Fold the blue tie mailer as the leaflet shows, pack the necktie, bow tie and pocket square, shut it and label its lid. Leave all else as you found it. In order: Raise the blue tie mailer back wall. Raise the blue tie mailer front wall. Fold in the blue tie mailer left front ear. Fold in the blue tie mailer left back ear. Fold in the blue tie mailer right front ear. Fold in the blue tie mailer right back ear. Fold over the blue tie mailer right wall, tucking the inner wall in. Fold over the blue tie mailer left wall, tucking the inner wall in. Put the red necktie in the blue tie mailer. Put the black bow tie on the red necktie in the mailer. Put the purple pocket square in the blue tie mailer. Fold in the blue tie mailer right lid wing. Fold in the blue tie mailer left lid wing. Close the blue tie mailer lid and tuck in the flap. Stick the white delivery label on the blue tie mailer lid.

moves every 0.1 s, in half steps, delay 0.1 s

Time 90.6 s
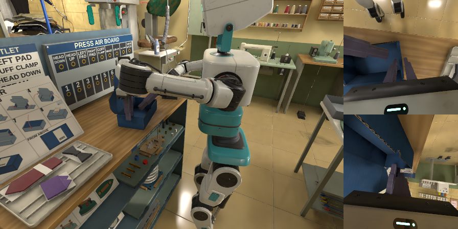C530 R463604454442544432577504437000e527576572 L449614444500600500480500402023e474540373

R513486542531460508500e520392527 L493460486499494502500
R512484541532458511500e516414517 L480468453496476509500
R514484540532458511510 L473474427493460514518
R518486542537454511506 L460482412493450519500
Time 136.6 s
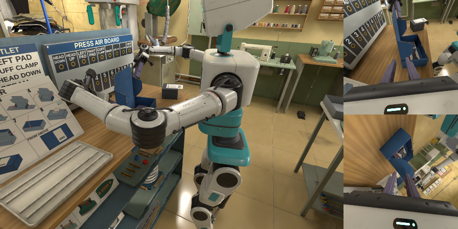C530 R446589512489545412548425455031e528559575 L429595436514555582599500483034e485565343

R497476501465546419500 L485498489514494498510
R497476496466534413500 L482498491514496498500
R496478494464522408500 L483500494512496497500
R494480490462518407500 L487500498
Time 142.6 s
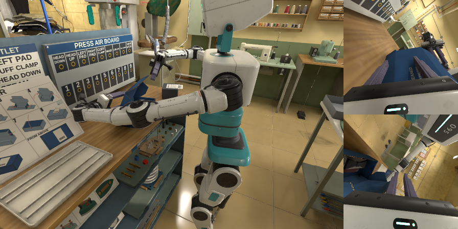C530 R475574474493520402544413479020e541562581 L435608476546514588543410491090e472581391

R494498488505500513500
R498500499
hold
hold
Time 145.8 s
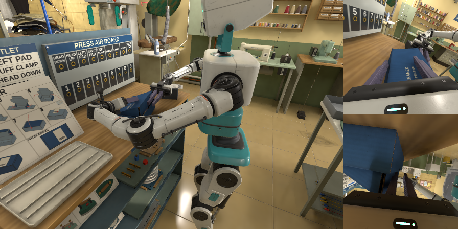C530 R472611471467522408594504467019e550582581 L443610475533526591586451482091e477583365

hold
hold
hold
R514492498
R534486503
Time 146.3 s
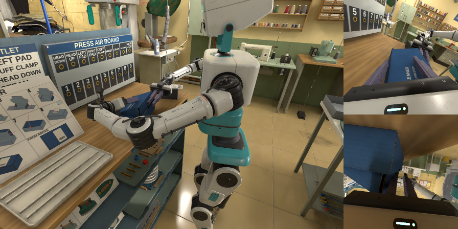C530 R472611471468522408595504468019e551582581 L443610475534526591586451482090e477584365

R543476540
R543468582
R534464605 L498506499500500509500
R527464612500500500503 L496510498501498516500
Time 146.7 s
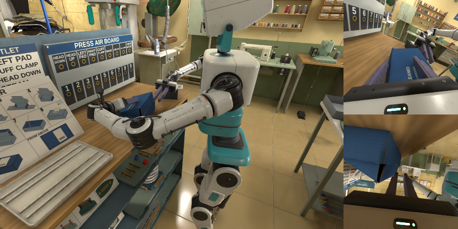C530 R481606483466522408594504467020e567572585 L443611475534526590586452482090e477584364

R516468616 L499512497502498523500
R508474619496498498500 L504514497504500529500
R505478620493498488500 L505514498506500529500
R504482622488500474500 L505514498504500529500
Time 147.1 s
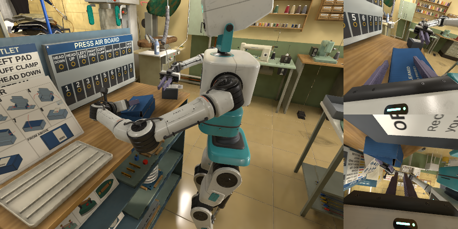C530 R484600506466522408594504466023e576563586 L444612474528529591593467482090e479584361

R506486622481502456500 L504514497505500527500
R511490622475502441504 L503512499504500524500e507502486
R516494620473502436500 L500508500502500514500
R523498619474502434500
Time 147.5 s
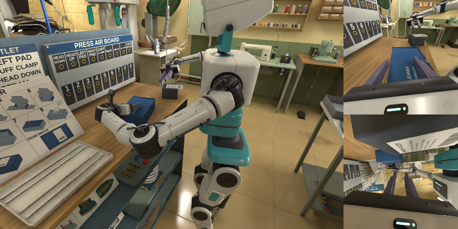C530 R486597536473519406587464467027e575564586 L445614474522530593597488481090e481586357

R535504614474504434500 L498508499499500502500
R546510608473510436500
R566516595474522439500
R585520578478532443500
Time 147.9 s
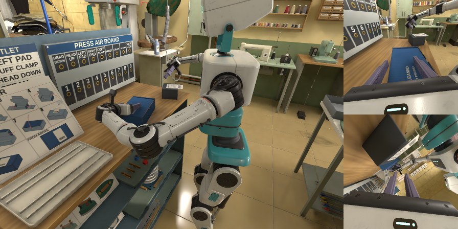C530 R495598561474512404557422474027e574566586 L445614474522530593597489481091e481586357

R600524550480536444500
R606532519482538445500e577412481
R587540484483538448500
R566542458483534452500
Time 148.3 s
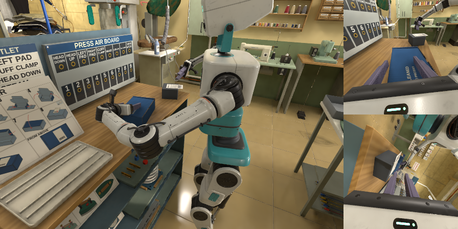C530 R517604569452514413511403478027e590547582 L445614474522530593597489481090e481586357

R539532465489520468500
R516516485497506488500
R504506495
R501502498
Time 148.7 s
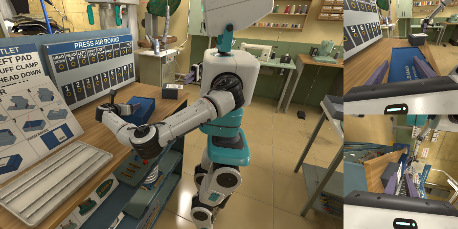C530 R524610563444519419490402485027e594541579 L445614474522530593597489481091e481586357

hold
hold
R483512479 L498480499
R470522457 L498452499495500502460
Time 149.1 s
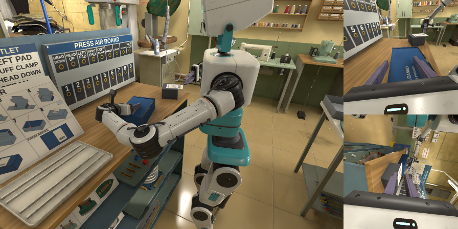C530 R524610563445519419490402484027e594541579 L445614474522530593597489480090e481586357

R469518454 L498444499478500509460
R475508464500500500473 L498456495457502517460
R487504481 L496466485447504519500
R496498494 L496474476447504519500
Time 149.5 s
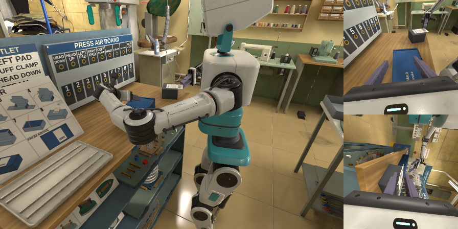C530 R518613553445519419490402484027e593543580 L444602472519556580598494481069e476566357

R503476499 L494482471447502519460
R503454499500498500500 L493488468451502519460
R493444497501492498500 L493494477470500512470
R476446491501486498500 L497500492489500504500
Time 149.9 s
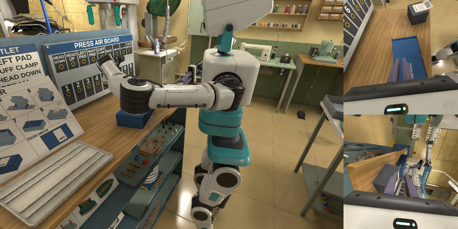C530 R517605553447520417489402483027e595538578 L443599466510581557598500482000e475550363

R448458480501476498500
R427472468502466496500
R420480460504462495500
R420482453504464497500 L500500500
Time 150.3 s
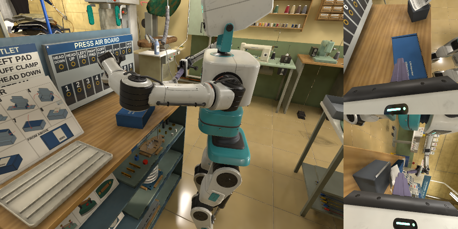C530 R505598547465523409491403479000e590544581 L443600466511582556598500481000e474550364

R424482446504472497500
R426484441502484496500
R432484434499506497500
R438484431498528499500
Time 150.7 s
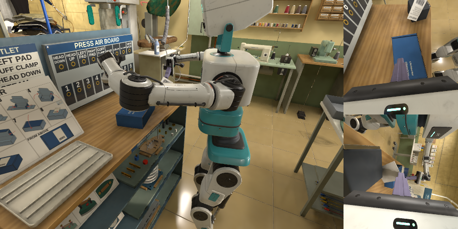C530 R487595533481525405491403476000e573567586 L443600466511582556598500481000e474550364

R444486427497538501500
R447492424498542499500
R451496421496542498500
R457502418496542498500
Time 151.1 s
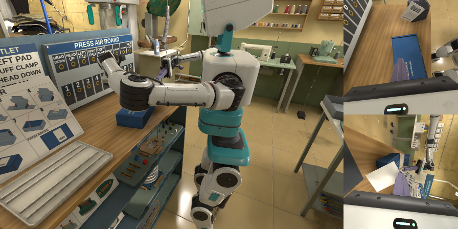C530 R476592518458524412486403481000e577562586 L443599466511582557598500481000e474550364

R465510415496538498500
R471518416499530497500
R476524420501518498500
R479526424500508500500e445542500
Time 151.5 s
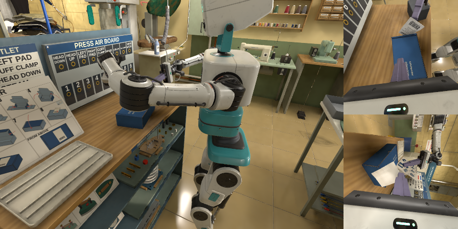C530 R468595497438523425481403486000e573568586 L443600466511582556598500481000e474550364

R485524438 Le503490499
R492518456
R497516470
R497516474498500499500
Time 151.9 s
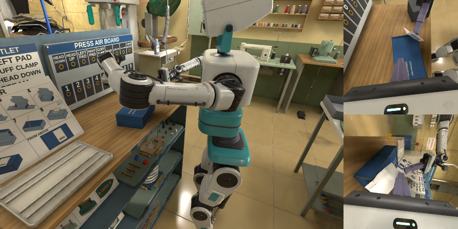C530 R465598486437522425481403487000e564571585 L443600466511582556598500481000e475549364

R495516473e463482498
R497514479e465468499
R498510486502500501500e472474498
R501508494
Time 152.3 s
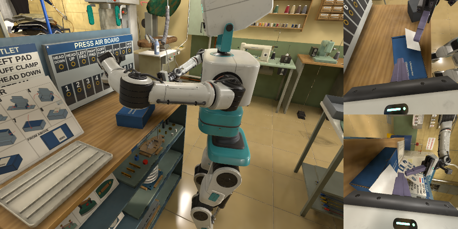C530 R465601481437522425481403487000e555567585 L443600466511582557598500481000e475548364

hold
R500502500
hold
hold
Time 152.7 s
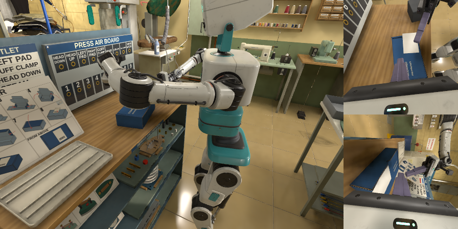C530 R465602480438522425481403487000e555566585 L443600466511582557598500481000e475548364

hold
Re502502501
Re501508498
Re503510499
hold
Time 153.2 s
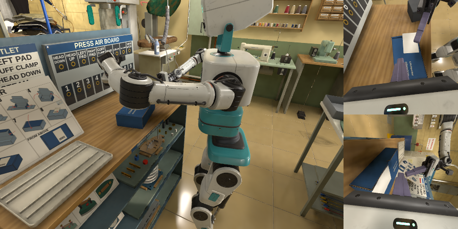C530 R464602480437522425481403487000e555567585 L443600466511582557598500481000e475549364

Re501506498
hold
R499500502500500500510
R495496515502488501509e512518499
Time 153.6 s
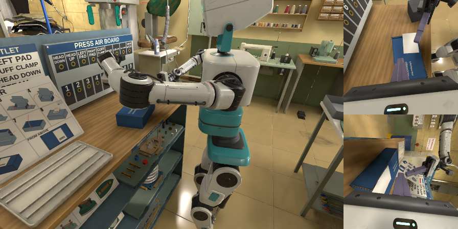C530 R465602480438522425481403487000e556568585 L443599466511582557598500481000e475548364

R491492533504474502500e516526499
R489484541500464504516
R489490550502458505500
R490496559503452504512
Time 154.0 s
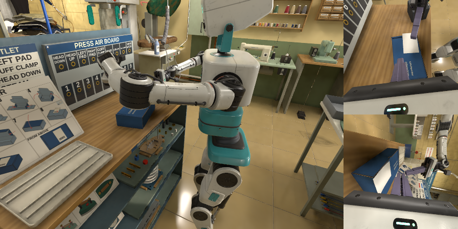C530 R462600488454522414486403482008e556573584 L443599466511582557598500481000e475549364

R492502567503452504500
R494510568503456504500
R497524563504470502500
R498538555
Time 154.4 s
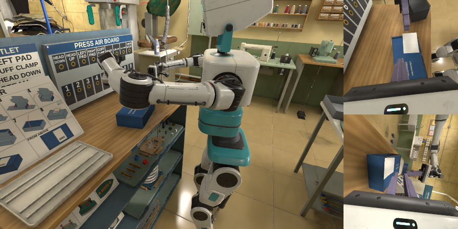C530 R461601501481523404495403478020e546576581 L443600466511582557598500481000e475548364

R502550534
R501558512
R500546500
R499524497
